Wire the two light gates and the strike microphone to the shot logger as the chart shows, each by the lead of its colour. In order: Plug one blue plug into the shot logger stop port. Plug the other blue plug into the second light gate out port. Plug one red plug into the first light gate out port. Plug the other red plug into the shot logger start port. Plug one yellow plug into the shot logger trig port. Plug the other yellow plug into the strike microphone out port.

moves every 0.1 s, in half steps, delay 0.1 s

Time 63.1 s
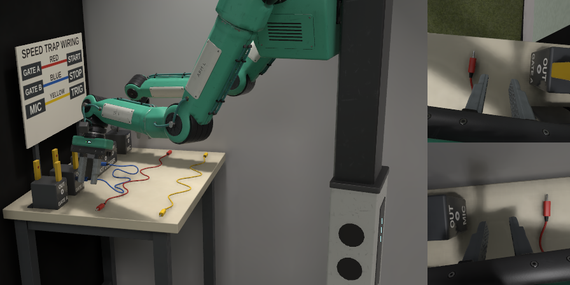C516 R431640751502593538599503488030e516577693 L403639632486593466405497531031e481585587

hold
L501498498
hold
R502496497
hold
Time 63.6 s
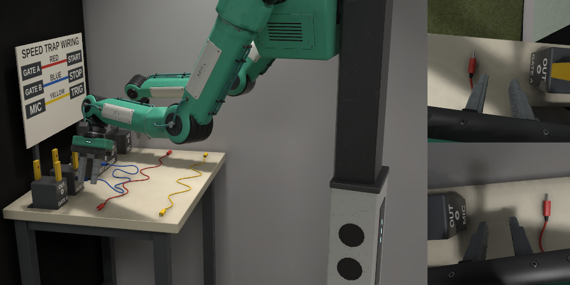C516 R431640751501592538599503488030e516577693 L403639632485593466405497531031e481585587

hold
hold
R526498493500506500500 L518498495
R554496487500512500500 L533498490500498500500
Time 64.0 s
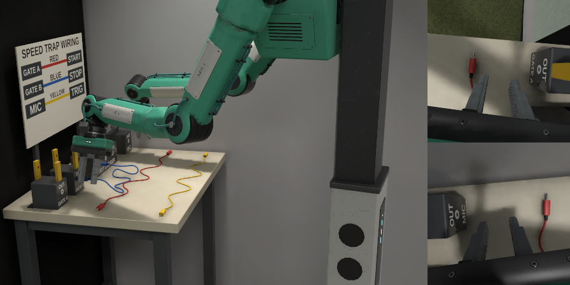C516 R432640750502592538599504487030e516577693 L404639632485593467405496531031e481585587

R572496480500516500500 L544498487500496500500
R578496479500520500500 L545496489502496501500
R570498480498518499500 L540498490
R552498486498512499500 L530500491500498500500
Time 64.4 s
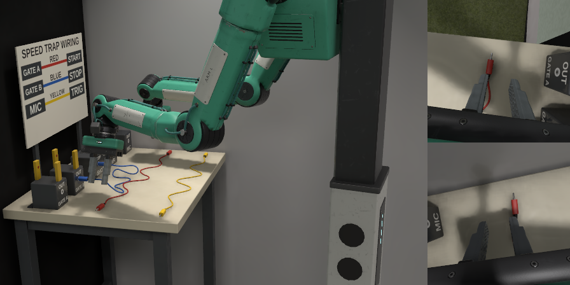C516 R447640746506593537597504475030e526585686 L413639629486593467404496529031e488589584

R528500494500506500500 L518500495
hold
R503498499
hold
